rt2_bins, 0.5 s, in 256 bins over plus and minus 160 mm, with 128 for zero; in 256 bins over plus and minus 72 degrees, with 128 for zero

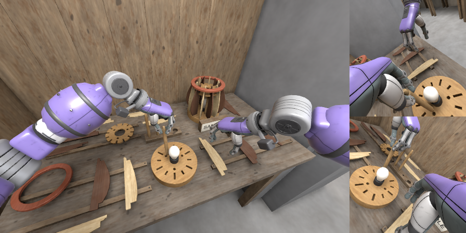R 434 -186 180, 2 2 -100, 78 62 2, 62, tips 15 8 124, 24 86 126, 6 85 125, -10 40 66. L 492 21 205, -1 -4 -100, -24 97 -4, 6, tips 15 -35 125, 24 -56 126, 7 -57 125, -10 -43 55. Base. Camera 147 -4 558, 77 -4 -64, -5 -100 0

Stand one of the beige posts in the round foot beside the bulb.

0 128 128 128 128 128 128 90 128 128 128 128 128 128 128 128 128 128 128 128 129 128 122 133 127 128 255 128 128 128 128 128 128 128 128 128 128 128 128 128 128 128
